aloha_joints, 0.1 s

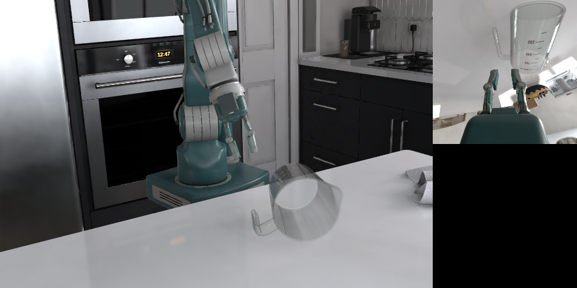R joints 32 7 108 18 43 2, 470 -233 147, 44 -3 -90, 64 71 29, 22. Base. Camera 1189 -873 435, -75 60 -28, 63 77 -5
[0.562, 0.131, 1.877, 0.312, 0.743, 0.037, 0.32, 0.000, 0.000, 0.000]

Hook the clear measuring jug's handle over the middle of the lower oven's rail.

[0.584, 0.173, 1.949, 0.408, 0.625, -0.093, 0.34, 0.000, 0.000, 0.000]
